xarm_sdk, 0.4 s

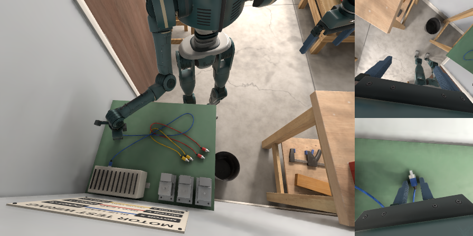R 367 -597 17, -1 -34 -94, -100 1 0, 30. L 374 283 371, 0 0 -100, 0 -100 0, 110. Base. Camera 718 -259 838, -41 0 -91, 22 97 -10
right.set_servo_cartesian([366.8, -597.3, 16.8, 179.9, -19.7, -90.8])
right.set_gripper_position(230)
left.set_servo_cartesian([374.4, 283.3, 370.6, 180.0, -0.1, 0.1])
left.set_gripper_position(850)
base.move(0.0, 0.0, 0.0)

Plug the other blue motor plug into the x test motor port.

right.set_servo_cartesian([367.3, -597.1, 16.9, 180.0, -19.7, -90.8])
right.set_gripper_position(0)
